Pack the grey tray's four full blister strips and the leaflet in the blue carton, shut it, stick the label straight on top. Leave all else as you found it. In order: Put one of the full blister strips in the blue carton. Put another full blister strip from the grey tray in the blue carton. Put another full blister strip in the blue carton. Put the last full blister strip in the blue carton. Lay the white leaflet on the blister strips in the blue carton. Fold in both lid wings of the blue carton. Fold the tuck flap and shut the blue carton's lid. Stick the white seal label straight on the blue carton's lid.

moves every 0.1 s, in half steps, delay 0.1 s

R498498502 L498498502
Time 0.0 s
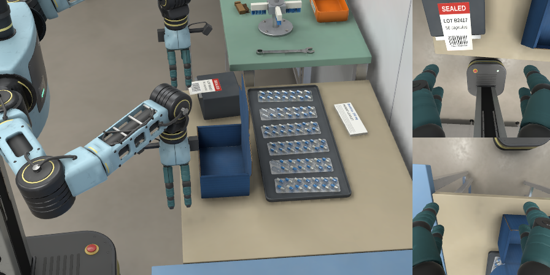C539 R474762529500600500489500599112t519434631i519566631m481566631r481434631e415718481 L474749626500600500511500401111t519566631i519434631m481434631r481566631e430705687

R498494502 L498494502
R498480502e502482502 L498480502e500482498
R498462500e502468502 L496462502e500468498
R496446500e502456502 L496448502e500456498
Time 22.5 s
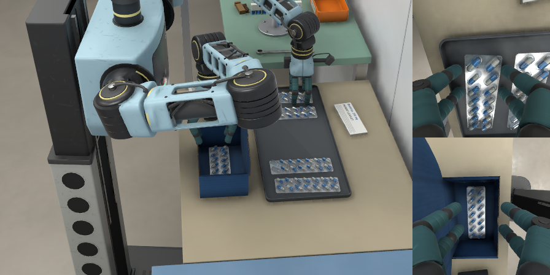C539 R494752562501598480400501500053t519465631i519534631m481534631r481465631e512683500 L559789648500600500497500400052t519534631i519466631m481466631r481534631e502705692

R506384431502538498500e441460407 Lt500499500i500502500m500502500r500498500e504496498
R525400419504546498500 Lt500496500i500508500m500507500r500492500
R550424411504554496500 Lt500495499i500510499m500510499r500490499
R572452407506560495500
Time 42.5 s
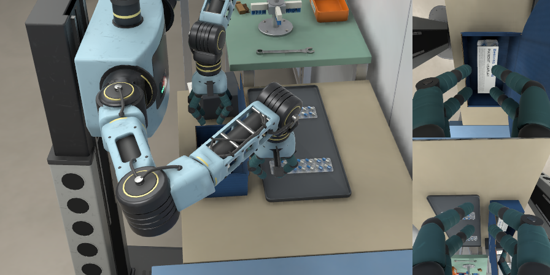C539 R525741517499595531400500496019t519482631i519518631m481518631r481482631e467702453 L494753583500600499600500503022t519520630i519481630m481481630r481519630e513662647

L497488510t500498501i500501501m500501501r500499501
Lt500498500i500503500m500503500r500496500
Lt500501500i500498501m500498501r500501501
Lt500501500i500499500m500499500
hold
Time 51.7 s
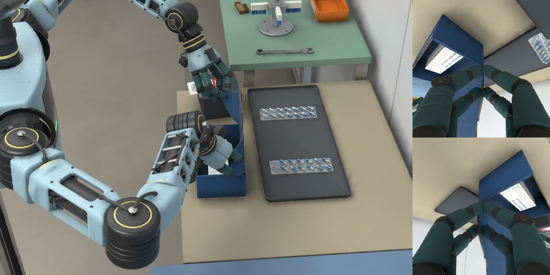C539 R502758539541582540430500572000t519496631i519509631m481506630r481491631e462709444 L499758605544582463564500577000t519508630i519495631m481494631r481508631e411689661

R481500538500530500500 L482500461500472500500e512504495
R485500537500526500500 L486500461500474500500e519500490
R489500537500522500500 L493500463500478500500
R493500535500518500500 L497500462500480502500
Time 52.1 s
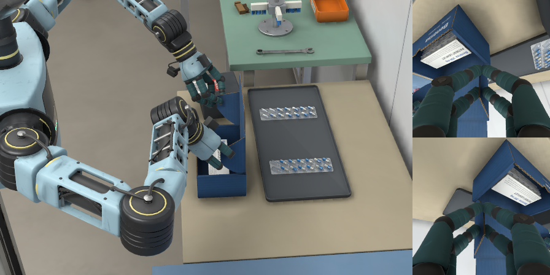C539 R499758545547582533443500582000t519496631i519509631m481507630r481491631e466710450 L497758600550582471552500586000t519508630i519495631m481494631r481509631e412689661

R495500529500514500500 L499500470500486502500
R498500520500510500500 L500500476500490500500
Rt500502499
Ri500497498
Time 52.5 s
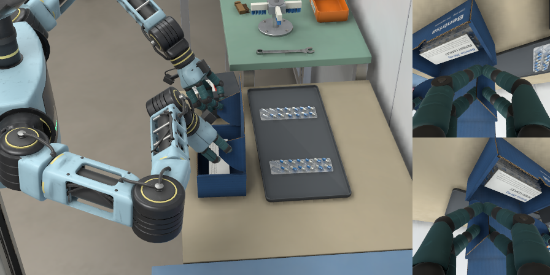C539 R499758550550582528451500587000t519496631i519509631m481508631r481491631e470711458 L497758594552582476542500591000t519508630i519495631m481492631r481509631e417688658

R498498502
L498498498
hold
R498500500
R494502499 L494500499500502500500t500499499i500503498
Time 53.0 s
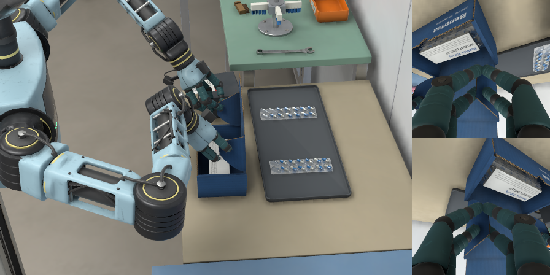C539 R499758550550582528452500588000t519496631i519509630m481508631r481490631e470711459 L497758594552582476542500591000t519508630i519495631m481492631r481509631e417688658

R488504499500500500500 L490504499
R480508498 L482510500500504500500
R472514499500502500500e500504504 L476514500
R468520497e500504502 L472520503500504500500t500498500i500504499
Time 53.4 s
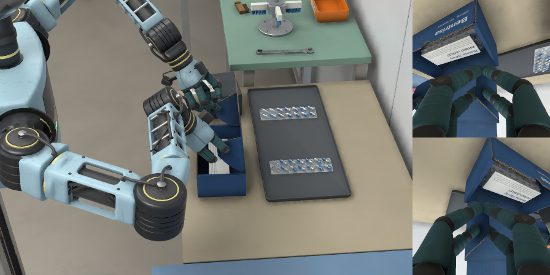C539 R496759550550582527453500588000t519496631i519509630m481508631r481491631e470712459 L495759594552582475543500590000t519508630i519495630m481492632r481509631e415689659

R467526495 L470526503e483528516
R469530493 L472530505
R473532492 L474530504t500498499
R477532494 L476530504500502500500
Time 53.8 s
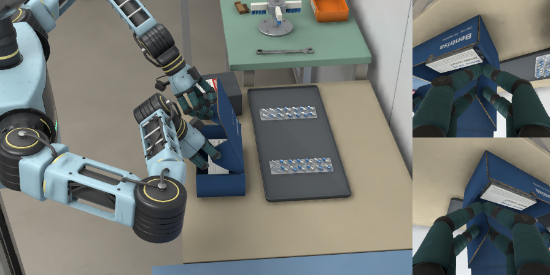C539 R491764549551582527453500588000t519496631i519509630m481508631r481491631e470713458 L490764595552582475544500590000t519508631i519495631m481492632r481509631e413693662

R479530494500498500500 L480530504
R486524495 L484524503
R490518497 L490516501500502500500i500503498
L494508501t500501500i500500499m500502498r500498499
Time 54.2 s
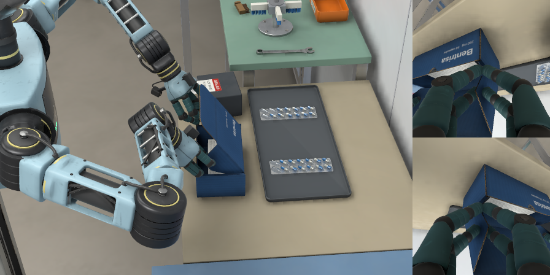C539 R489768549551582528452500588000t519496631i519509630m481508631r481491631e469716458 L488768596552582474544500590000t519508630i519495631m481492632r481509631e411695663

R496504498 Lt500506500i500493500m500496499r500504500
Lt500509500i500489500m500492499r500508500
Lt500508501m500491500r500508500
Lr500507500
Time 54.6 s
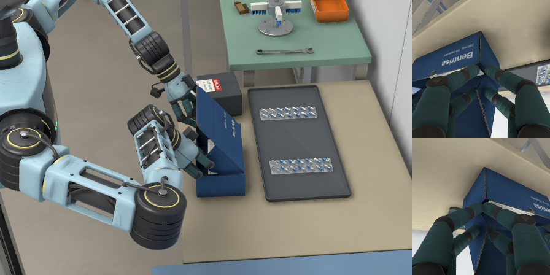C539 R488769549551582528452500588000t519496631i519509630m481508631r481491631e469716458 L487769596551582474545500589013t519515631i519486631m481486631r481515631e411696663

Lm500497500r500505500
Lm500499500
Lr500500501
Lr500498500
